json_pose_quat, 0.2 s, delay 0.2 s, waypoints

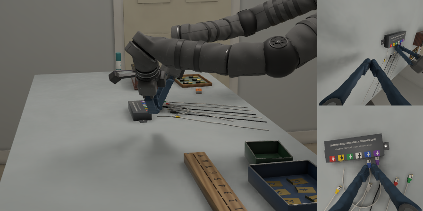R 672 -63 819, 35 10 -93, 30 -95 1, 6. L 650 212 883, -1 -62 -78, -2 -78 62, 0. Camera 464 1691 1284, 11 -96 -26, -99 -11 -1
{"right": {"position": [0.672, -0.063, 0.819], "rotation": [0.023, -0.971, -0.152, -0.182], "gripper": 0.006}, "left": {"position": [0.650, 0.212, 0.883], "rotation": [0.329, 0.944, -0.010, -0.002], "gripper": 0.000}}

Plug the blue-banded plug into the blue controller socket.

{"right": {"position": [0.675, -0.063, 0.821], "rotation": [0.024, -0.973, -0.144, -0.182], "gripper": 0.000}, "left": {"position": [0.651, 0.212, 0.882]}}
